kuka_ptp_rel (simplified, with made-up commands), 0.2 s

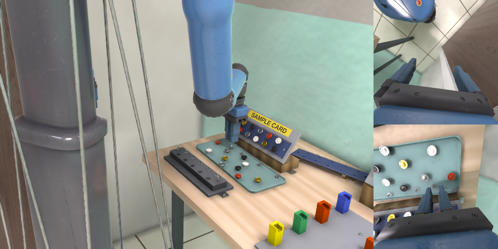R joints -6 14 78 0 -92 41, 517 -168 45, 0 0 -100, 57 82 0, 19. L joints 24 -5 116 0 -112 -26, 371 341 136, 0 0 -100, 5 100 0, 94. Torso joints 736. Base. Camera -652 -490 617, 84 36 -40, 40 -92 2

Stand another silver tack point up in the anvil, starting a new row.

R: PTP_REL {A1 0.03, A2 -0.09, A3 -0.70, A4 0.00, A5 0.80, A6 -0.03}
